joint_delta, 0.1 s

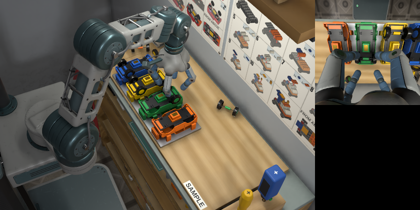R joints 76 -98 23 94 -1 64 -27, 474 -7 130, -1 1 -100, 64 77 0, 62, tips 0 -41 158, 41 0 157, 0 40 157, -41 0 157. Torso joints 548. Base. Camera 51 -813 1135, 26 57 -78, 91 -42 0

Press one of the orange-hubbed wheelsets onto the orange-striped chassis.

R478495494493462494487501t500500500i500500500m500500500r500500500 B500500500
